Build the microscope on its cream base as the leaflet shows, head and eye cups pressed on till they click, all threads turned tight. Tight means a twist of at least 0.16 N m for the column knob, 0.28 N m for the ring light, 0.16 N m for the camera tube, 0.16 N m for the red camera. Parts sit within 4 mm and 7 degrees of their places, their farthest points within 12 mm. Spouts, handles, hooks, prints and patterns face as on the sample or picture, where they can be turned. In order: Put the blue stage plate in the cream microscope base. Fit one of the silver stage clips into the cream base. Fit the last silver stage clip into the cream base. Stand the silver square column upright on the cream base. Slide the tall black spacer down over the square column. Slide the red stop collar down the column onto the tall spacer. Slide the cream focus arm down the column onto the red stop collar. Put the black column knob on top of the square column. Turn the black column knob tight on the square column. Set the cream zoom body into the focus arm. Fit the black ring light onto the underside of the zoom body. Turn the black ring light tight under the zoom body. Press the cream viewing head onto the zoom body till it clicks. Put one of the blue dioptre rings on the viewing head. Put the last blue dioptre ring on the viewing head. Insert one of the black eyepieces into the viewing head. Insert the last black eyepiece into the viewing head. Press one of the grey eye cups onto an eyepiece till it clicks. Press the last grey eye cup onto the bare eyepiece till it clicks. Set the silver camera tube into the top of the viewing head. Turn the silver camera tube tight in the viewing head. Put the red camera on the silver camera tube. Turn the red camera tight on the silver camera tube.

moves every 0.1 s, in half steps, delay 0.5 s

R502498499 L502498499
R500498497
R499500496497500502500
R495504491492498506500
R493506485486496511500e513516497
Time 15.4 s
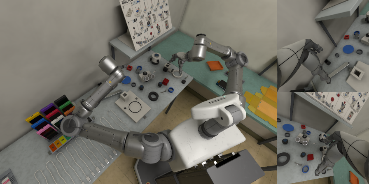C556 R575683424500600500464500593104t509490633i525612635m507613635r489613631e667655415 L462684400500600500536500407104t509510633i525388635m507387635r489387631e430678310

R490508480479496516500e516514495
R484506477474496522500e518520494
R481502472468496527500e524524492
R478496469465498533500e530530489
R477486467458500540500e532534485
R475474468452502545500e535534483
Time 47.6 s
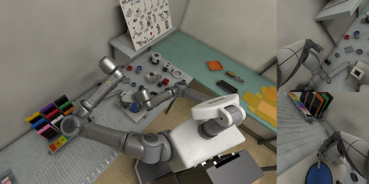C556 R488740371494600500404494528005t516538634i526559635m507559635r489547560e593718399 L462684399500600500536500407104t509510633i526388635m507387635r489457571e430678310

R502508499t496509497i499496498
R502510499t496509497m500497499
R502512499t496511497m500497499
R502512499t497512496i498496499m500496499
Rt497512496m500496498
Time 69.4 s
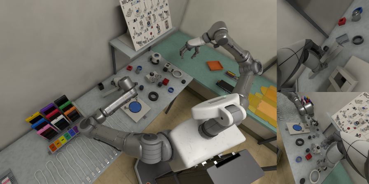C556 R593666433500600499401500514051t513517634i526584635m507584635r489543571e688659403 L476732409487599499545505411019t516465634i526431635m507430635r489453560e441707318

L584444536511502479500t504462482
L583446532510502477500t504462482
L585446528510502474500t504462482e545500551
L587448524512502473500t504462482e546502546
L585452518511502471500t504462482e548508539
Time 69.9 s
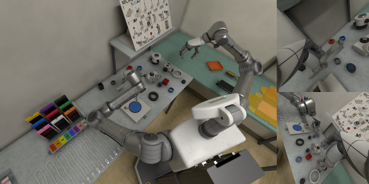C556 R593666433500600499401500514051t513517634i526584635m507584635r489543571e689659403 L500718419512598513544507411019t516465634i526431635m507430635r489453560e450710332

L578456513509504473500t504462482m499519491e545512531
L558466506508504478500t504462482e534512521
L537478499506502485500t504462482e521510511
L518488496t504462482
L503494498500500497500t504462482
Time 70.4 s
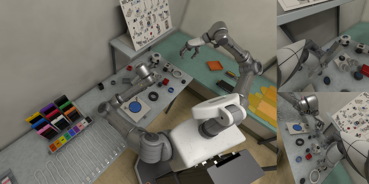C556 R593667433500600499401500514051t513517634i526584635m507584635r489543571e689659403 L522705428531593521544505410019t516465634i526431635m507430635r489453560e462710346

Lt504462482
Lt505462482
L499496496t505463482 B500501501
Lt505463482 B498507507
Lt505463482 B494518520
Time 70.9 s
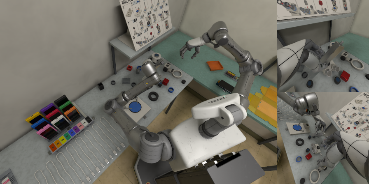C556 R593666433500600499401500514051t513517634i526584635m507584635r489543571e688659403 L539697431549583526543503410019t516465634i526431635m508430635r489453560e471712352

Lt505463482 B490531534
Lt505463482 B487543546
Lt505463482 B484551555
Lt505463482 B481557561
Lt505463482m498520490 B479559564
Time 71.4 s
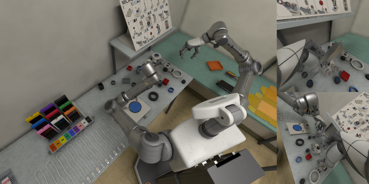C556 R593667433500600499401500514051t513517634i526584635m507584635r489543571e687659403 L539697431549583526543502410019t516465634i526431635m508430635r489453560e469712350

Lt505463482 B480558563
Lt505463482 B482554559
Lt505463482 B484548553
Lt505463482 B487538543
Lt505463482 B492526530
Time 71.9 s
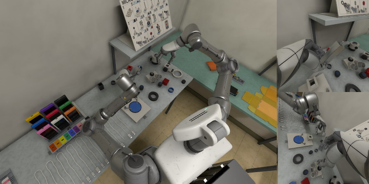C556 R546667415501600499400501496051t513517634i526584635m507584635r489543571e645659403 L493697403544583534559502419019t516465634i526431635m508430635r489453560e441712312

Lt505463482 B496514515
Lt505462482
Lt505462482
Lt505462482
Lt505462482
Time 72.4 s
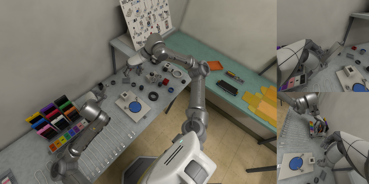C556 R498666384501600500403501475051t513517634i526584635m507584635r489543571e599659393 L449696361536583543574502433019t516466634i526431635m508431635r489453560e417712262

Lt505462482
Lt505462482
Lt506462482
Lt506462482
Lt506462482
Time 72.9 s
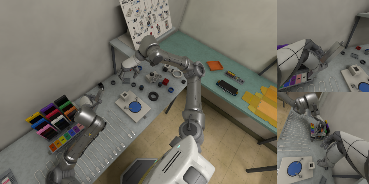C556 R494667381500600499404500473051t513517634i526584635m507584635r489543571e593659391 L446697357535583543576502435019t516466634i526431635m508431635r489453560e415712256

Lt506463482
R504498499 L506496501503500498500t506463482
R513498510 L519496511506500495500t506463482
R527498525 L537496527513500490500t506462482
R541498539 L554496544519498485500t506462482
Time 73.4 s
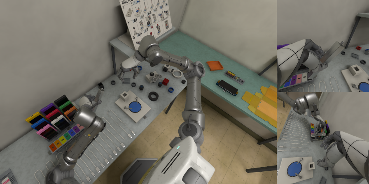C556 R494667380500600499404500473051t513517634i526584635m507584635r489543571e593659391 L445697356535583544576502435019t516466634i526431635m508431635r489453560e415712256

R552498551 L569498556522500480500t506463482
R560496557 L574498562526500478500t506463482
R559498556 L574498562528500478500t506463482e558540529
R552498551 L574498562530502477500t506463482e533520520
R541498539 L571500561529502475500t506462482e514500517
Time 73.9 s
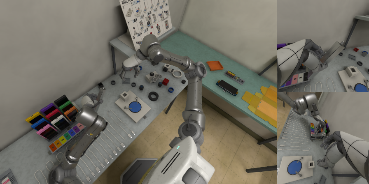C556 R497666383500600500404500473051t513517634i526584635m507584635r489543571e596659391 L449696359538579548576502435019t516466634i526431635m508431635r489453560e418715258

R527498525 L569502563526502475500t506462482e510492520
R515496513 L561508556524502479500t506462482e510490520
L550514545518502484500t506463482e509492515
R502498496 L532516528511502489500t506463482e509498511
L514512512t506462482e508504504
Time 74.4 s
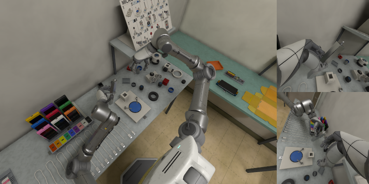C556 R511667399500600499404500473051t513517634i526584635m507584635r489543571e608657387 L469696377552557563576502435019t516466634i526431635m508431635r489453560e431724267

L504508502503500498500t506462482e506506501
Lt506462482
Lt506463482
Lt507463482
Lt507462482
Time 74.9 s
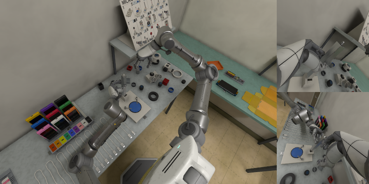C556 R515667403500600499404500473051t513517634i526584635m507584635r489543571e610657386 L485698392562536570575501434019t516466634i526431635m508431635r489453560e434722271

L499496496t507462482
hold
R498496494 L498494494
hold
hold
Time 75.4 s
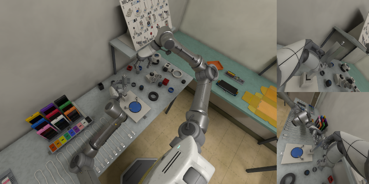C556 R515667403500600499404500473051t513517634i526584635m507584635r489543571e610657386 L485699393562534571575501434019t516466634i526431635m508431635r489453560e435723271

hold
hold
hold
hold
L500500497499502498500
L502502499
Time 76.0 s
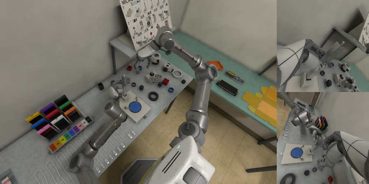C556 R515666402500600499404500473051t513517634i526584635m507584635r489543571e610657386 L485699393562534571575501434019t516466634i526431635m508431635r489453560e434723271

L500502497
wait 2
L500496497
hold
L500498497
L500502497499500498500
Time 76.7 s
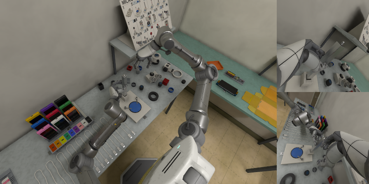C556 R515666402500600499404500473051t513517634i526584635m507584635r489543571e610657386 L485700393563534570574500433019t516466634i526431635m508431635r489453560e434723271

L499504496
L499506496
L499508496
L500508497
L500504497
L500504497
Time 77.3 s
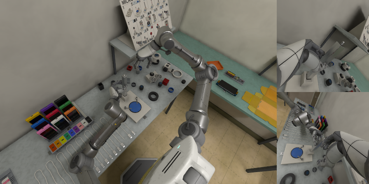C556 R515666402500600499404500473051t513517634i526584635m507584635r489543571e610657386 L485701393563534570574499433019t516466634i526431635m508431635r489453560e435723271

hold
L500500497
hold
hold
L500504497
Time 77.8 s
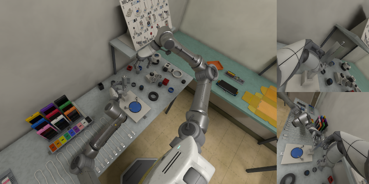C556 R515666402500600500404500473051t513517634i526584635m507584635r489543571e610657386 L485703393563534570574499433019t516466634i526431635m508431635r489453560e435725270

L500508497
L500516497
L500524497
L500530497
L499532498
L499530498e505512491
L500526497e504510492
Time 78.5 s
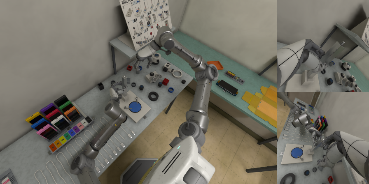C556 R515666402500600499404500473051t513517634i526584635m507584635r489543571e610657386 L485704393563534570574499433019t516466634i526431635m508431635r489453560e436725270

L500522497e505510494
L499520498e506510495
L499516498e505508496
L500514497e503506498
L500512497e503504498
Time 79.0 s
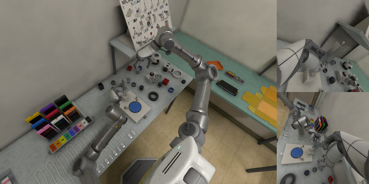C556 R515666402500600499404500473051t513517634i526584635m507584635r489543571e610657386 L485709393563534570574499433019t516466634i526431635m508431635r489453560e438729268

L499510498e503504498
Lt509463483m497521490e502504499
hold
Lt509463483
L500510497t509463483m499520491
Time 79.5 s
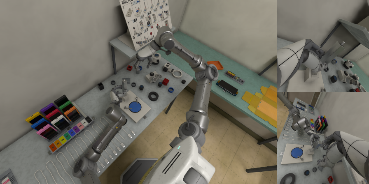C556 R515666402500600500404500473051t513517634i526584635m507584635r489543571e610657386 L485714393563534570574499433019t516466634i526431635m508431635r489453560e438731266

Lt509463483
hold
Lt507471488i497516494m500515493
L500504497t502490497i499505498m500505498
L500500497t500501500i500499500m501500500
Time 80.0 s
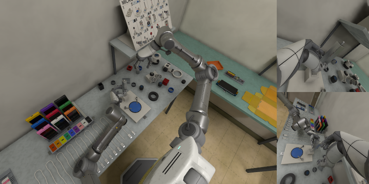C556 R515666402500600500404500473051t513517634i526584635m507584635r489543571e610657386 L485714393563534570574500433019t516466634i526431635m505431635r489453560e439731266

L500498497m500499500
L499498496
L495496491t500500499i500499500m499499500
L488492484t500502500i500497500m500498500
L476488473t499508500i500493500m500493500r500502503e474492480
L465486461t499505500i500497500m501496500r500502505e465492469
L452492451t499506500i500496500m501495500r500503507e458496456
L441500447500498500500t499506500i499494500m501494500r500501506e455498446
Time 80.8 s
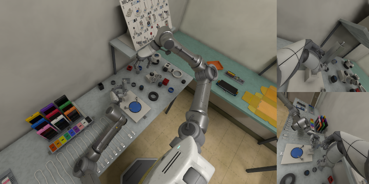C556 R515666403501600499404500473051t513517634i526584635m507584635r489543571e610657386 L485714393563534570574499433023t515468634i526429635m506428635r489453560e438731266

L432508442498496501500t499508500i499491500m501491500r500501505e455498436
L427512435500494503500t498510500i500489500m500489500r500500504e458498426
L426514431498494504500t498511500i500489500m500489500
L428514427497492502500t498511500i500489500m500489500r500500501
L433510420497490502500t498511500i500489500m500489500
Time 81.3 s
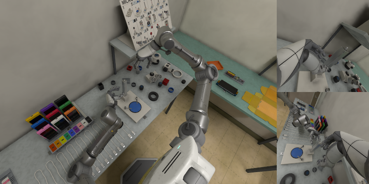C556 R515666402500600499404500473051t513517634i526584635m507584635r489543571e610657386 L478712385563534570575499433035t515474634i526424635m506423635r489455565e431730259

L442506416496488505500t498511500i500489500m500489500e474498418
L453500410495486506500t498511500i500490500m500489500e477496419
L459496405496484505500t498511500i500490500m500489500e483496417
L464494401496484505500t498510499i500491499m500491500e489496415
L465494400496486505500t499507499e493492409
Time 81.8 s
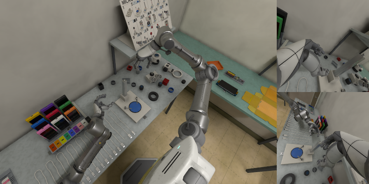C556 R515666402500600499404500473051t513517634i526584635m507584635r489543571e610657386 L458716368558537573578499438065t512489634i526408636m507407635r489456571e420731239

L464496401498488504500e495486402
L461498404498490501500e498480397
L456502405498492501500e501474390
L453502407498494501500e504464388
L447504409500494500500e510456386
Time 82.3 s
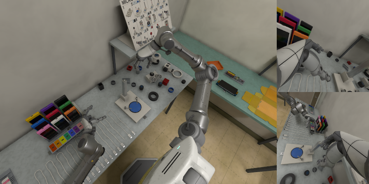C556 R515666402500600499404500473051t513517634i526584635m507584635r489543571e610657386 L445716347547541578585501448098t509505634i526392636m507391635r489456571e415730215

L446504411500496500500
L444504412498496501500
L444504415498496501500
L444504415500494500500e532434404
L444502415500494500500e534430413
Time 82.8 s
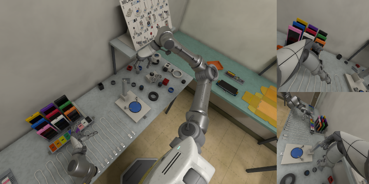C556 R515666402500600499404500473051t513517634i526584635m507584635r489543571e610657386 L433716319537545581590503457104t509510633i526388635m507387635r489456571e415724186

L442502413497494500500e537430420
L444500415494492499500
L449496418496492501500
L455494426496492501500
L469494443497492500500
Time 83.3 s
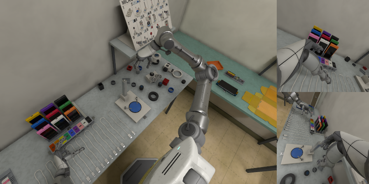C556 R515666402500600499404500473051t513517634i526584635m507584635r489543571e610657386 L417717295534545582592502461104t509510633i526388635m507387635r489456571e422708156

L479496463497494500500
L491498482
L498498494
hold
hold
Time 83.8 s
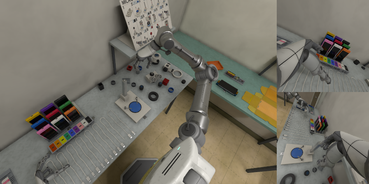C556 R515666402500600499404500473051t513517634i526584635m507584635r489543571e610657386 L402717273529549582594501466104t509510633i526388635m507387635r489456571e432689138

hold
hold
L503500500
hold
hold
L503500498
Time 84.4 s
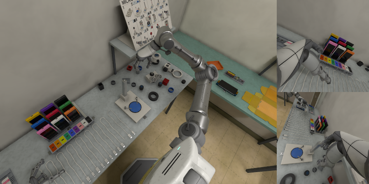C556 R515666402501600500404500473051t513517634i526584635m507584635r489543571e610657386 L399717268527550583595500469104t509510633i526388635m507387635r489456571e435685135

hold
hold
Re489512506 L502498499
Re475540514
Re462560520
Re455568520
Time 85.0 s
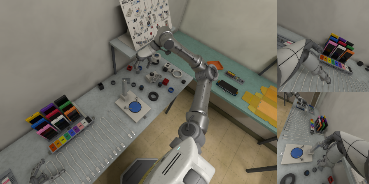C556 R515666402501600500404500473051t513517634i526584635m507584635r489543571e610657386 L399717268527550583595500469104t509510633i526388635m507387635r489456571e435686135

Re444572519
Re437566516
Re431562513
Re448540508
hold
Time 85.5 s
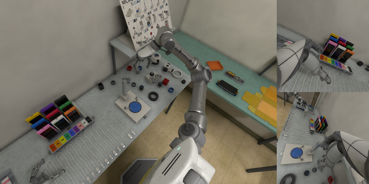C556 R515666402500600500404500473051t513517634i526584635m507584635r489543571e606664388 L399717268527550583595500469104t509510633i526388635m507387635r489456571e435686135

hold
hold
R492504499500506500500e507494499
R479514499498512501500e519484498
R463524501500520503500e523480497
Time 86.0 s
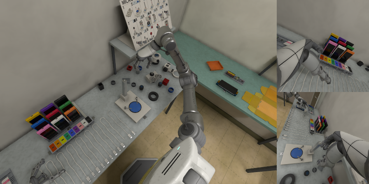C556 R515666402500600499404500473051t513517634i526584635m507584635r489543571e592681391 L399717269527550583595500469104t509510633i526388635m507387635r489456571e435686135

R451532503500528503500e513494497
R443538501498534504500e493510501
R438540502498536507500
R441538506499538506500
R445534507498538504500
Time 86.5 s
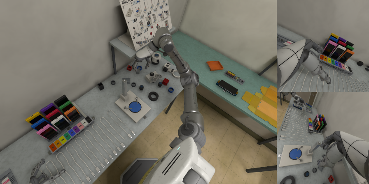C556 R513668402500600499403500477051t513517634i526584635m507584635r489543571e593679391 L399717269527550583595500469104t509510633i526388635m507387635r489456571e435686135

R449532507496538505500
R453530508498536507500
R457530510496536505500
R459526512496538505500
R461524512496538505500
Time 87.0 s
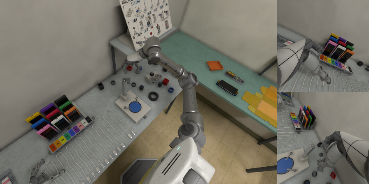C556 R496679404497600497401498511051t513517634i526584635m507584635r489543571e592681391 L399717269527550583595500469104t509510633i526388635m507387635r489456571e435686135

R464522513495536506500
R469518516493536508500
R472516517492536506500
R474516515492536509500
R473514514492534509500
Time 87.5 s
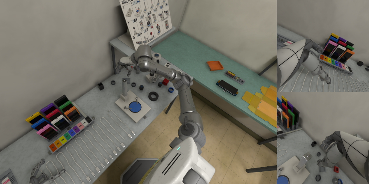C556 R484686407493600495409495541051t513517634i526584636m507584635r489543571e584686392 L399717268527550583595500469104t509510633i526388635m507387635r489456571e435686135

R473516511493534511500
R473516511491534512500
R469518509493534513500
R465520504493534513500
R463524498494534515500
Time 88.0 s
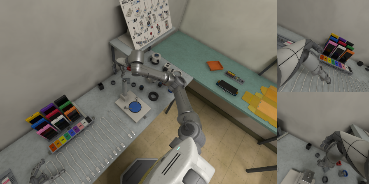C556 R474692411483598491431495572051t513517634i526584635m507584635r489543571e576691391 L399717268527550583595500469104t509510633i526388635m507387635r489456571e435686135

R462526497494532515500
R461530495495532514500
R461532492498534514500
R461534490498534514500
R463536488498534514500
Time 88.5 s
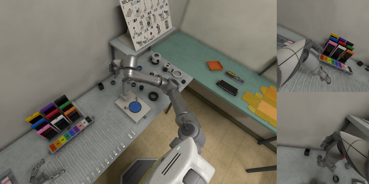C556 R464697414470595491458495591051t513517634i526584636m507584635r489543571e567698389 L399717268527550583595500469104t509510633i526388635m507387635r489456571e435686135

R469536489500536513500
R471536489500536513500
R474536490501534512500
R477536490501534512500
R480534490503536513500
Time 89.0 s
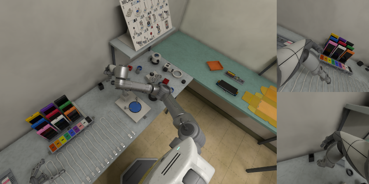C556 R452705412455589499489495599051t513517634i526584635m507584635r489543571e555708384 L399717268527550583595500469104t509510633i526388635m507387635r489456571e435686135

R483532491504536512500
R488532491503536510500
R491532492503534510500
R494530495505534509500
R496528495505536509500
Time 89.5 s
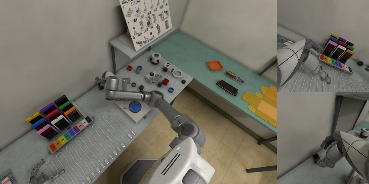C556 R444715410448584516522495597051t513517634i526584635m507584635r489543571e544717376 L399717268527550583595500469104t509510633i526388635m507387635r489456571e435686135

R499528496505536509500
R502528496505536509500
R505524496505534509500
R506520498506530508500
R507514499505524506500e473510468
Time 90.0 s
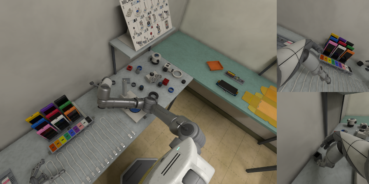C556 R441724409449578536553496585051t513517634i526584635m507584635r489543571e533723367 L399717268527550583595500469104t509510633i526388635m507387635r489456571e435686135

R506508501502516503500e477510470
R504504499
hold
hold
hold
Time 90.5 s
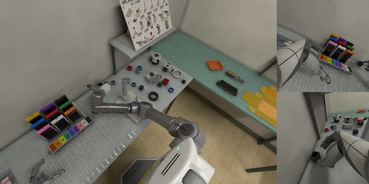C556 R441730409456572553575498566051t513517634i526584636m507584635r489543571e525727358 L399717268527550583595500469104t509510633i526388635m507387635r489456571e435686135

hold
hold
R505498504
hold
R504500502
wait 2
